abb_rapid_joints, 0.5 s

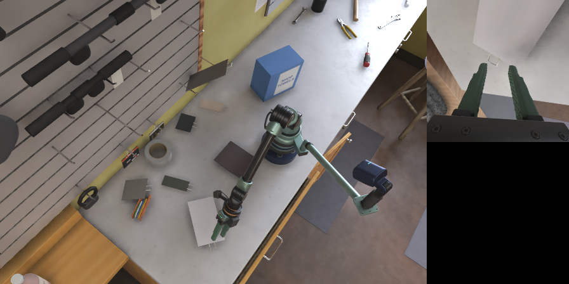R joints -41 34 105 14 -65, 396 349 78, 34 30 -89, -88 -22 -42, 35. Camera 597 712 1448, -18 -48 -86, -96 26 6
MoveAbsJ [-41.4,33.9,104.7,14.1,-65.1], vmax, fine, tool0;
g_MoveTo 35.1;

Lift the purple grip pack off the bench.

MoveAbsJ [-41.5,30.1,132.7,-34.6,-80.8], vmax, fine, tool0;
g_MoveTo 31.1;
